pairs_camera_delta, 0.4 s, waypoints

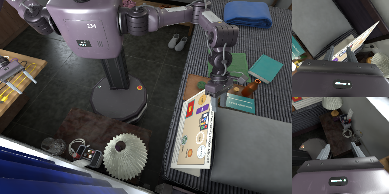R -592 -52 762, 57 73 38, -60 69 -41, 70. L 313 40 653, 21 87 45, -85 39 -36, 41. Base. Camera 973, -1 -51 -86

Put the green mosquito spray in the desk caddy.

R: position x=+0 y=+0 z=+0 | L: position x=+96 y=-51 z=+56 rotation rx=+2.1 ry=-9.9 rz=-10.6 | base forward=+0 left=+0 turn_left=+0.0
